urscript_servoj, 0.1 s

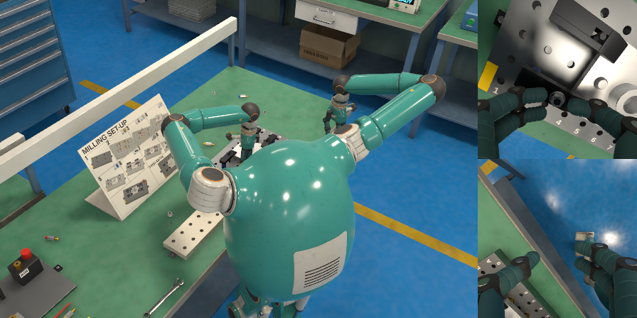R joints 66 113 -68 132 101 -71 -144, 281 -399 158, 1 1 -100, -100 0 -1, 42, tips 0 -30 146, 12 28 146, -12 29 147. L joints 93 19 -82 89 -94 82 56, 382 -77 77, 2 2 -100, 84 -55 1, 21, tips 0 19 129, 12 -19 131, -12 -19 131. Torso joints 489. Base. Camera -839 592 1311, 67 -35 -66, -45 -89 1
servoj([1.1546, 1.9709, -1.1860, 2.3073, 1.7618, -1.2412, -2.5123]) # right
rq_move(171) # right
set_thumb([0.000, -0.030, 0.146]) # right
set_index([0.012, 0.028, 0.146]) # right
set_middle([-0.012, 0.029, 0.147]) # right
servoj([1.6266, 0.3274, -1.4364, 1.5596, -1.6387, 1.4265, 0.9839]) # left
rq_move(212) # left
set_thumb([0.000, 0.019, 0.129]) # left
set_index([0.012, -0.019, 0.131]) # left
set_middle([-0.012, -0.019, 0.131]) # left
set_torso([0.489])
set_base([0.000, 0.000, 0.0000])

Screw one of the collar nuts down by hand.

set_index([0.012, 0.029, 0.146]) # right
servoj([1.6184, 0.3231, -1.4286, 1.5518, -1.6426, 1.4321, 1.3097]) # left
rq_move(226) # left
set_thumb([0.000, 0.014, 0.129]) # left
set_index([0.012, -0.014, 0.131]) # left
set_middle([-0.012, -0.014, 0.131]) # left
set_base([0.000, 0.000, 0.0002])
